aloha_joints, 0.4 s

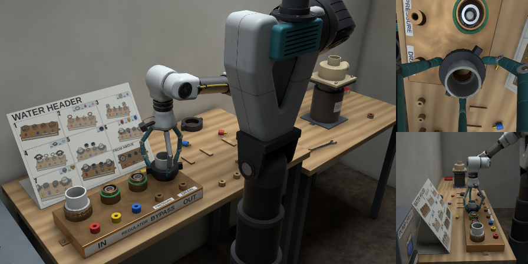R joints 47 22 -82 122 51 -102 115, 373 38 81, 0 0 -100, 93 -38 0, 84, tips 0 -48 199, 42 24 200, -41 26 199. Torso joints 498. Base. Camera -527 676 787, 67 -58 -47, -65 -76 1
[0.824, 0.384, -1.431, 2.121, 0.886, -1.774, 2.003, 0.48, 0.000, -0.048, 0.199, 0.042, 0.024, 0.200, -0.041, 0.026, 0.199, 0.498, 0.000, 0.000, 0.000]

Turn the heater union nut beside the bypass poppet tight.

[0.828, 0.384, -1.435, 2.120, 0.889, -1.769, 2.039, 0.39, 0.000, -0.034, 0.197, 0.024, 0.013, 0.197, -0.024, 0.012, 0.197, 0.498, 0.000, 0.000, 0.000]
